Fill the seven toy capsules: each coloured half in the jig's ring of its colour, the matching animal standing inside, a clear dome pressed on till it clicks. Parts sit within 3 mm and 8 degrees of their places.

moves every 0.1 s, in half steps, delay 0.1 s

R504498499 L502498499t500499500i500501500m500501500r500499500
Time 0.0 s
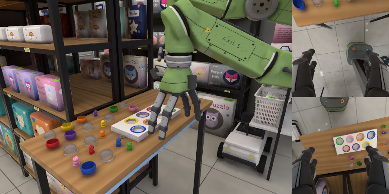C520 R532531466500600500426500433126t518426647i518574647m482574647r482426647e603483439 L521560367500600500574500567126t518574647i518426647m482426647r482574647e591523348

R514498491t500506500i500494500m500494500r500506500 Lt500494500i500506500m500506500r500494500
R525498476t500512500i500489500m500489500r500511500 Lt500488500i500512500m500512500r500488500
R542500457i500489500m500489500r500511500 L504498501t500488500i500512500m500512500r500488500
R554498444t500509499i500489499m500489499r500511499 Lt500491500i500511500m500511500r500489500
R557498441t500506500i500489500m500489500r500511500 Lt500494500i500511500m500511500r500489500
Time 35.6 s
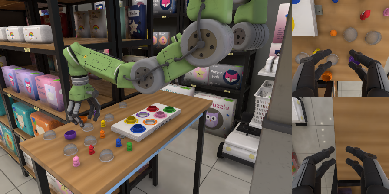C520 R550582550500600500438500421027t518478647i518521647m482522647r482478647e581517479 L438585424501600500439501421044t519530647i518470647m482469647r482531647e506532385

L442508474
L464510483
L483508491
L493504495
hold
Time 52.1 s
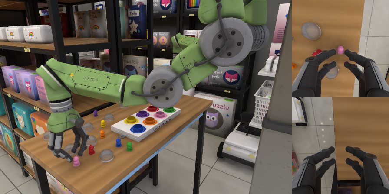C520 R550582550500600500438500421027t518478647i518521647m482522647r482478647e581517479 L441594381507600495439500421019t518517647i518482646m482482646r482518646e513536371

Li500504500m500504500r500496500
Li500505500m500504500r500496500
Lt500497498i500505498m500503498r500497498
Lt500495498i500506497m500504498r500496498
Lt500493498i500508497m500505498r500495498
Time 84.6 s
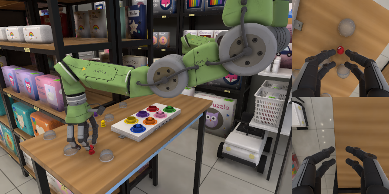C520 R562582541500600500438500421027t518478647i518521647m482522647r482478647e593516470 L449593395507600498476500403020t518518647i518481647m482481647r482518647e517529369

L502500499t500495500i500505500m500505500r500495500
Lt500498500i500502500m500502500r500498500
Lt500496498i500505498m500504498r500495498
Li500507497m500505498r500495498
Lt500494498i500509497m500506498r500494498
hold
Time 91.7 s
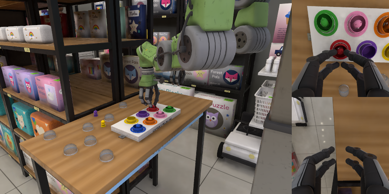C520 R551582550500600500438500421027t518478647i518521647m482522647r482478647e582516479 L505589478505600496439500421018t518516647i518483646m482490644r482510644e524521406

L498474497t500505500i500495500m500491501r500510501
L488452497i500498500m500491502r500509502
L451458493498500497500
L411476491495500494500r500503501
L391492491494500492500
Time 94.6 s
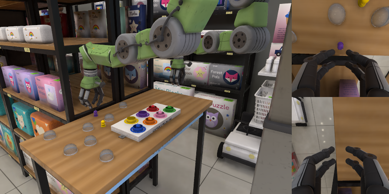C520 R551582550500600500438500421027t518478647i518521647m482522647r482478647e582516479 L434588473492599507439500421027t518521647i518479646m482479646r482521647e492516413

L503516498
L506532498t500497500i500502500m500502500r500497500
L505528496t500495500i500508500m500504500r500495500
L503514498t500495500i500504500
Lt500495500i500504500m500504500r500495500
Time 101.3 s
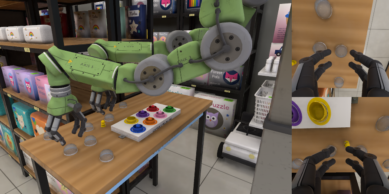C520 R453585448497600504439501421027t519478647i518521647m482522647r482478647e532514445 L434587396501600501438501421047t518531647i518469646m482469646r482531647e509529375

R494512492500500503500e488492497
R500508497 Le494510502
hold
hold
L501498502
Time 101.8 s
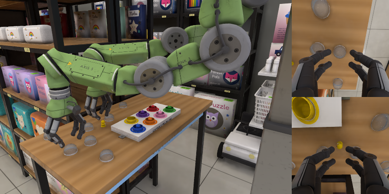C520 R450588445496600504439500421027t518478647i518521647m482522647r482478647e529512444 L434588395500600500438500421047t518531647i518469646m482469646r482531647e508530375

R501498502
hold
R503498500
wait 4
R505498503 L504498502
hold
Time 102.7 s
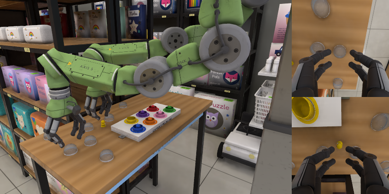C520 R450588445496600504439500421027t518478647i518521647m482522647r482478647e529512444 L434588396500600500438500421047t518531647i518469646m482469646r482531647e508530375

hold
hold
R504516505
R503530508t500504500i500497500m500497500r500503500
R503526508t500506500i500495500m500495500r500506500
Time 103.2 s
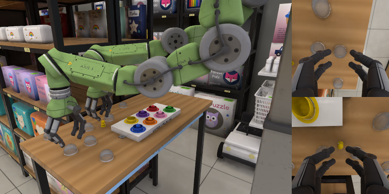C520 R450590446496600504439500421027t518478647i518521647m482522647r482478647e529512444 L434588396500600500438500421047t518531647i518469646m482469646r482531647e508530375

R502512503
R503504500t500506500i500495500m500495500r500506500
Rt500505500i500495500m500495500r500505500
Rt500501500i500499500m500498500r500501500
Rt500504498i500494498m500496498r500505498
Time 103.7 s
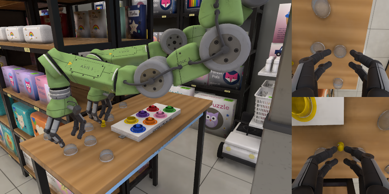C520 R450593446496600504439500421016t518485648i518517647m482515647r482486647e528513444 L434588396500600500438500421047t518531647i518469646m482469646r482531647e508530375

Rt500505497i500492496m500495497r500506497
Rt500507498i500491497m500494498r500507498
Rt500506498
R504494502
R506472501
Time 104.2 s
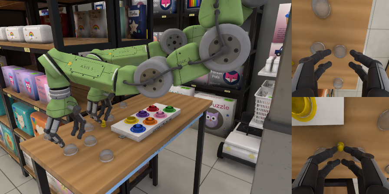C520 R450593446496600504439500421014t518486647i518516647m482509644r482493645e528513444 L434588396500600500438500421047t518531647i518469646m482469646r482531647e508530375

R508446501
R534432498
R566434499
R596456499
R608482499
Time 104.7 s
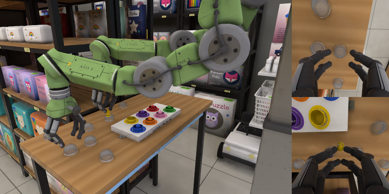C520 R458579446495600504439500421014t518486647i518516647m482508644r482493645e537515444 L434588396500600500438500421047t518531647i518469646m482469646r482531647e508530375

R604502500
R587510501
R560518499
R536522500
R516518500
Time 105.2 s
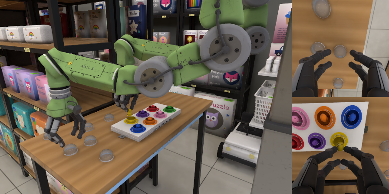C520 R480581446495600504439500421014t518486647i518516647m482508644r482493645e559523444 L434588396500600500438500421047t518531647i518469646m482469646r482531647e508530375

R507512499
hold
hold
hold
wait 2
R502512503 L504528502
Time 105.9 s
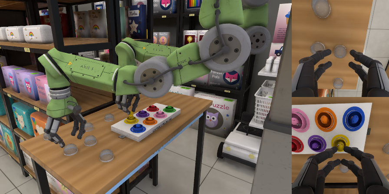C520 R481583446496600504439500421014t518486647i518516647m482508644r482493645e561524444 L434588396500600500438500421047t518531647i518469646m482469646r482531647e508530375

R502524503 L506556501t500497500i500502500m500502500r500497500
R502526503 L506554501t500495500i500505500m500504500r500495500
R501518502t500504499i500493498 L503530500498498501500t500495500
R503512500t500501500i500498500 L503512500t500495500i500505500m500505500r500495500
R504504499t500499500i500501500m500501500r500499500 Lt500495500i500505500m500504500r500495500
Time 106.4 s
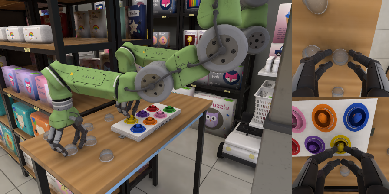C520 R481588447496600504439500421014t518486647i518516647m482508644r482493645e561526445 L434598396500600500439500421039t518527647i518472646m482472646r482527647e509534375

Rt500499500m500502500r500498500 Lt500495500m500504500r500495500
Rt500498499i500502499m500503500r500497500 Lt500495500i500504500m500504500r500495500
Rt500498499i500503499m500503500r500497500 Lt500495500i500499500m500504500r500495500
R501496502t500495500i500506500m500507501r500491501 Lt500498499i500503499m500502499r500498499
R502474503t500495500i500505500m500509501r500489501 Lt500496498i500508498m500507498r500493498
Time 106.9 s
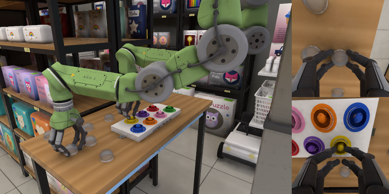C520 R481588446496600504439500421019t518483647i518518646m482511644r482491645e561527445 L435598396500600500439500421030t518521647i518476647m482476647r482522647e509534375

R509452511t500498500i500501500m500507501r500492501e504476505 L503492500i500509498r500494498
R526456546499500498500t500494500i500504500m500510501r500490501 L503470500t500497499i500507499m500506499r500495499e498498501
R546478581t500490500i500509500m500513501r500487501e511496514 L505444503i500505499m500505499e498492501
R558496600498500497500t500490500m500512501r500488501 L518426514
R557498605499500498500 L531416529t500496499i500506498r500494498
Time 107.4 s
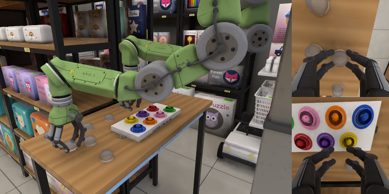C520 R486581455497600503439500421034t518475647i518525647m482523646r482477646e565524447 L435593396500600500439500421028t518521646i518477646m482477646r482522647e509533375

R560504606498500497500 L553440548
R555502602 L569468563
R549504591499500496500 L577490572m500506498
R543502578 L579498575
R532502557500500497500 L579500575
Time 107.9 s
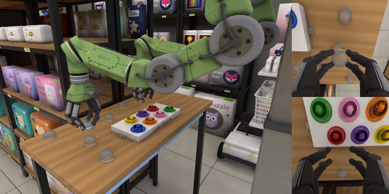C520 R499581482498600500439499421046t518469647i518531647m482531647r482469647e572525454 L448580409499600499439499421028t518521646i518477646m482477646r482521646e517528376

R521500537 L580500572
R512500521 L580500572
R507500509 L580502572
L581502574
L578504571
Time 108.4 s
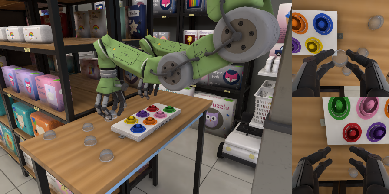C520 R504582491500600500439500421046t518469647i518531647m482531647r482469647e573524456 L468580428499600499439499421027t518521646i518477646m482477646r482522646e525527377

R502498499 L567514562
L554526549
L533532530
L515526513
L505518503
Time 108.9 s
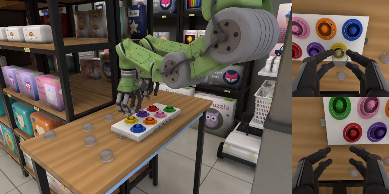C520 R505582491500600500439500421046t518469647i518531647m482531647r482469647e574524456 L484585443499600499439499421027t518521646i518477646m482477646r482522646e527527380

L503510500
hold
hold
L502500499
hold
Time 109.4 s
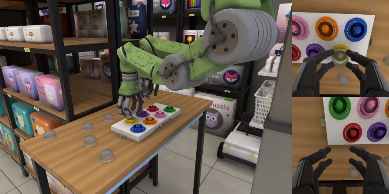C520 R505582491500600500439500421046t518469647i518531647m482531647r482469647e574524456 L484587444500600499439499421027t518521646i518477646m482477646r482522646e527528380

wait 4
R500498497 L500498497
hold
hold
R502500499
hold
L502500499
L502504496
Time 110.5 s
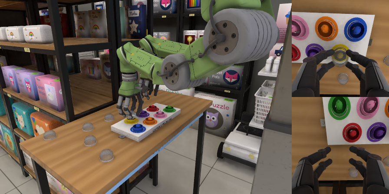C520 R504582491500600500439500421046t518469647i518531647m482531647r482469647e573524456 L484587443500600499439499421027t518521646i518477646m482477646r482522646e527528380

L502508496t500497499i500504499m500504499r500495499
L502508499t500499500i500501500m500501500r500498500
L502506499t500501500i500499500m500499500r500501500
Lt500502500i500499500m500499500r500501500
Lt500502500i500498500m500498500r500502500
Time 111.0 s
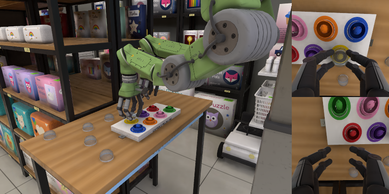C520 R504582491500600500439500421046t518469647i518531647m482531647r482469647e573524456 L484589443500600499439499421029t519522647i518476646m482476646r482522647e527529379

Lt500502500i500498500m500498500r500503500
L502494499t500506500i500494500m500494500r500506500
L500472497t500508500i500493500m500493500r500507500
R498498497 L495450494i500495500m500495500
R485490487 L472450474
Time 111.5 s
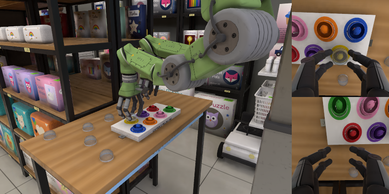C520 R504582491500600500439500421046t518469647i518531647m482531647r482469647e573524456 L484587443500600499439499421041t518528647i518471647m482471646r482528647e527528379

R465484474 L448466450
R441486460 L431482435
R424492448 L426494431e487510493
R416498441e435472498 L427498433
R416498441 L429498431e479506496
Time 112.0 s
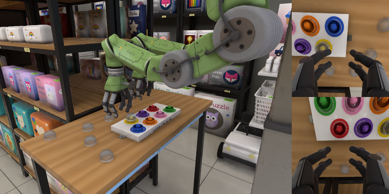C520 R493580484500600500439500421046t518469647i518531647m482531647r482469647e565523456 L471580431500600500439500421046t518531647i518469647m482469646r482531647e525527377

R414494443 L429498432
R419502442 L434508432
R416496444 L442514446
R420504446 L455530456
R431516455 L471532472
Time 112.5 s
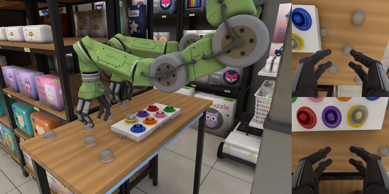C520 R470580469501600501439501421046t518469647i518531647m482531647r482469647e546517454 L452581414501600500439500421046t519531647i518469647m482469646r482531647e519528376

R449530464e449478489 L486526485
R469532476 L498516494
R486526488 L502506499
R496518495
R499508498 L503500500
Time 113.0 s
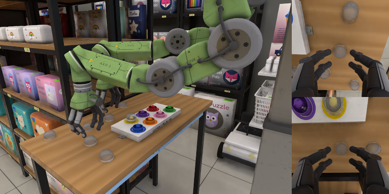C520 R457586460501600500439501421046t518469647i518531647m482531647r482469647e533513451 L448587410500600500439500421046t518531647i518469647m482469646r482531647e517531376

R500502500
hold
hold
hold
hold
